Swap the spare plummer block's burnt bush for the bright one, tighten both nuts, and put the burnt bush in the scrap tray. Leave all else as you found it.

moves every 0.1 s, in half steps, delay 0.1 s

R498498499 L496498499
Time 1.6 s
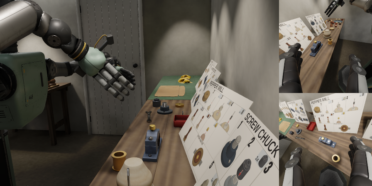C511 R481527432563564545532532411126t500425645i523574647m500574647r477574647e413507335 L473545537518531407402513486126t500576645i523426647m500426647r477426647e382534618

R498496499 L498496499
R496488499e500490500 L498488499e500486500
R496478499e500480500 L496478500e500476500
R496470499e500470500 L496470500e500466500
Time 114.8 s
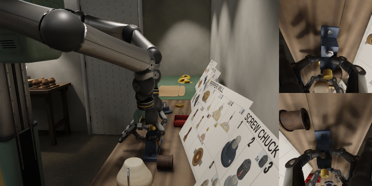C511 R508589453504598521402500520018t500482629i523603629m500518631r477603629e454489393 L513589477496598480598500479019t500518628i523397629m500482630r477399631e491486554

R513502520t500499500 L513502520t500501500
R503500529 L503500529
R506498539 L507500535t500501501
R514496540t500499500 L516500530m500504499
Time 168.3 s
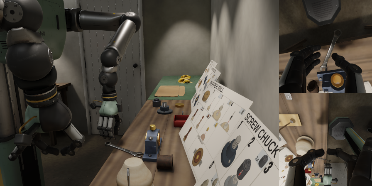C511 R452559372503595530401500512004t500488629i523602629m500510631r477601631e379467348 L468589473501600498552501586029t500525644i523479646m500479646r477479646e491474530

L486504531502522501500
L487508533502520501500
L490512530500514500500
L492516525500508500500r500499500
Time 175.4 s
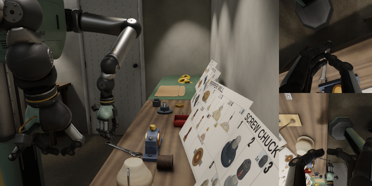C511 R452559372503595530401500512004t500488629i523602629m500510631r477601631e379467348 L464594484500600500566500575000t500506644i523497645m500493647r477500645e491480538

L499492504t500492496m500509497
Lt500491496i500502500m500509496r500502499
Lt500491495i500502499m500510496
Li500501500
Lt500502501i500486505m500500501r500487506
Lt500526509i500454509m500476505r500456510
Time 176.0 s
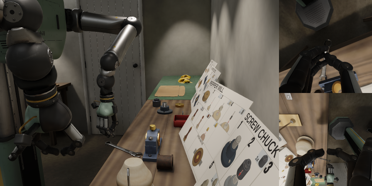C511 R452559372503595530401500512004t500488629i523602629m500510631r477601631e379467348 L464593484500600500566500575000t500505643i523499644m500492648r477502644e492479538

Lt500553507i500418496m500458505r500421499
Lt500558502i500421485m500445498r500413481
Lt500545497m500457495
Lt500530493i500477487m500471493
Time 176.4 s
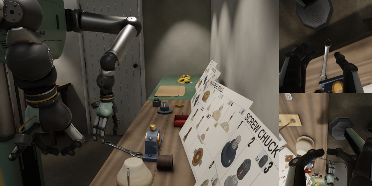C511 R452559372503595530401500512004t500488629i523602629m500510631r477601631e379467348 L464593484500600500566500575088t500552652i523417643m500447652r477418644e492479538

Lt500517494i500489492r500487490
Lt500510496i500491492
Lt500504498i500493494m500500499
L505498498499502502500t500498499m500505500
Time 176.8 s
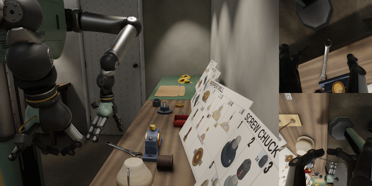C511 R452559372503595530401500512004t500488629i523602629m500510631r477601631e379467348 L464593484500600500566500575126t500573646i523401632m500427647r477398630e492479538

L512498492t500493499m500508500
L515500489t500491499m500510500
L513500488497502501500t500490500m500510500
L513498488t500491500m500510500e500492494
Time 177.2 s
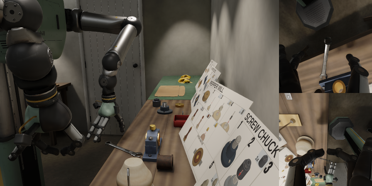C511 R452559372503595530401500512004t500488629i523602629m500510631r477601631e379467348 L466593482499600500567501574114t500567645i523397629m500436647r477398630e492479538

L515498489497500501500t500493500m500511500
L515500489t500494500m500511500
L513500490497502501500t500494499m500511499
L513498490t500493500m500511495
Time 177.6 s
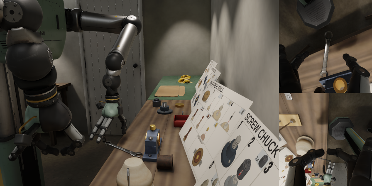C511 R452559372503595530401500512004t500488629i523602629m500510631r477601631e379467348 L470593479498600498568503574090t500557646i523397629m500450647r477398629e492478537

L515498489t500492499m500511490
L515500489499500502500t500491500m500511487
L515500489t500491497m500510489
L514498491497502501500t500491494m500510493
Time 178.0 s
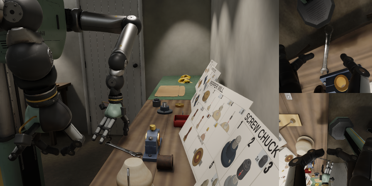C511 R452559372503595530401500512004t500488629i523602629m500510631r477601631e379467348 L474593476497600497568504573066t500549645i523397629m500466635r477398629e491478536

L513498490497502501500t500491491m500510497
L514502491t500491488m500506499
L512506492497500501500t500490489m500505500
L509508495t500491493m500503500
